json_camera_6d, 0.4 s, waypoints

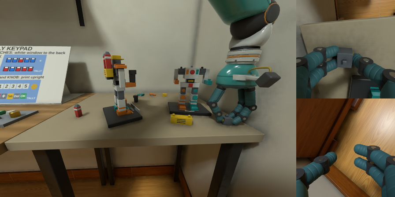R 171 743 -161, -17 92 -35, -57 20 80, 25, tips 0 -22 145, 12 21 147, -12 21 147. L 225 54 287, 0 95 30, -100 -3 9, 16, tips 0 16 145, 12 -18 147, -12 -18 146. Base. Head 16 17. Camera 938, 0 -96 -29
{"right": {"position": [0.171, 0.743, -0.161], "rotation": [-0.806, -0.330, -0.492, -0.569, 0.196, 0.799], "gripper": 0.025, "thumb": [0.000, -0.022, 0.145], "index": [0.012, 0.021, 0.147], "middle": [-0.012, 0.021, 0.147]}, "left": {"position": [0.225, 0.054, 0.287], "rotation": [-0.092, 0.302, -0.949, -0.996, -0.031, 0.087], "gripper": 0.016, "thumb": [0.000, 0.016, 0.145], "index": [0.012, -0.018, 0.147], "middle": [-0.012, -0.018, 0.146]}, "base": [0.000, 0.000, 0.000], "head": [0.283, 0.299]}

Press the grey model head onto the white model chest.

{"right": {"position": [0.171, 0.743, -0.161], "rotation": [-0.806, -0.330, -0.492, -0.569, 0.196, 0.799], "gripper": 0.026, "thumb": [0.000, -0.021, 0.146], "index": [0.012, 0.021, 0.147], "middle": [-0.012, 0.021, 0.147]}, "left": {"position": [0.225, 0.047, 0.285], "rotation": [-0.091, 0.302, -0.949, -0.996, -0.032, 0.086], "gripper": 0.001, "thumb": [0.000, -0.006, 0.134], "index": [0.012, 0.001, 0.139], "middle": [-0.012, 0.000, 0.139]}, "base": [0.000, 0.000, 0.000], "head": [0.282, 0.300]}
